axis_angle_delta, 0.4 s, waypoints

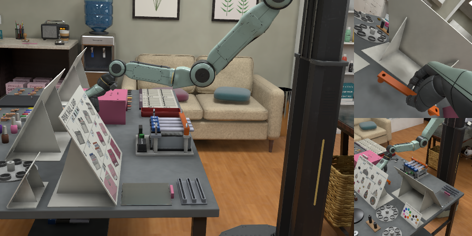R 805 -81 71, 4 0 -100, 100 1 4, 15, tips 19 38 149, 31 72 150, 8 73 150, -13 50 68. Base. Camera 594 1609 577, -9 -96 -27, -100 9 4

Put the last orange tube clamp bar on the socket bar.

position: -6.3 2.0 3.6; rotation: 0.14 0.96 0.23 0.4; gripper: 0.0; thumb: 0.2 1.5 -0.4; index: -0.2 -0.8 -0.3; middle: 0.0 -0.6 -0.2; ring: -0.1 0.2 -0.1
base: 0.0 0.0 0.0
